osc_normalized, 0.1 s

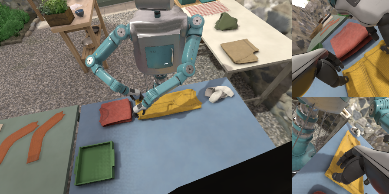R 345 -194 48, 0 0 -100, -10 100 0, 25, tips 15 27 124, 21 67 125, 4 67 125. L 483 -162 48, 0 0 -100, -26 97 0, 25, tips 15 -27 124, 21 -67 125, 4 -67 125. Base. Camera 996 -8 938, -60 -11 -80, -2 99 -12

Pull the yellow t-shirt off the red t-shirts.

[-0.002, 0.008, -0.045, 0.011, 0.002, 0.001, 0.48, 0.000, 0.000, 0.000, 0.000, 0.000, 0.000, 0.000, 0.000, 0.000, -0.002, 0.008, -0.046, 0.000, 0.000, 0.000, 0.47, 0.000, 0.000, 0.000, 0.000, 0.000, 0.000, 0.000, 0.000, 0.000, 0.000, 0.000, 0.000]
